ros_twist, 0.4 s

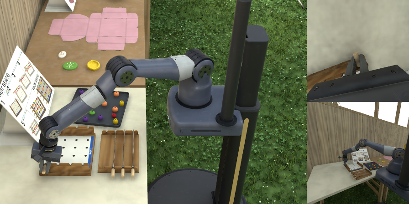R 682 318 51, 21 0 -98, 98 -1 21, 13. Base. Camera 316 1633 1376, -4 -80 -60, -100 3 2

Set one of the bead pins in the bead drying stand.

twist: {linear: {x: 0.001, y: 0.000, z: -0.001}, angular: {x: 0.00, y: 0.00, z: 0.00}}
gripper: {position: 0.034}
cmd_vel: {linear: {x: 0.000, y: 0.000}, angular: {z: 0.000}}
